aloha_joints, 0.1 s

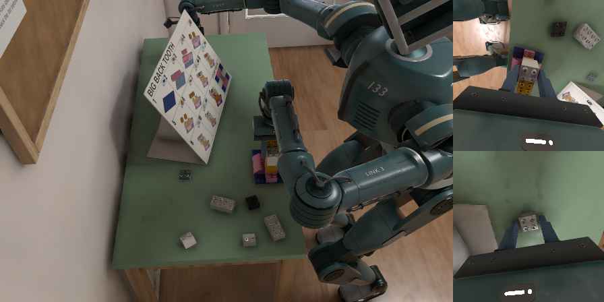R joints 77 69 -86 50 -88 81 -10, 449 -627 742, -1 0 -100, -17 -99 0, 44. L joints 94 15 -89 113 94 -90 -3, 331 -8 841, 0 0 -100, 98 -19 0, 38. Torso joints 253. Base. Camera 590 683 1694, -12 -64 -76, -97 22 -3
[1.632, 0.265, -1.559, 1.981, 1.634, -1.575, -0.046, 0.35, 1.338, 1.201, -1.500, 0.869, -1.540, 1.412, -0.167, 0.40, 0.253, 0.000, 0.000, 0.000]

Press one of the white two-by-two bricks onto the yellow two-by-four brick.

[1.633, 0.263, -1.561, 1.981, 1.632, -1.575, -0.044, 0.47, 1.327, 1.198, -1.500, 0.864, -1.535, 1.400, -0.169, 0.18, 0.253, 0.000, 0.000, 0.000]
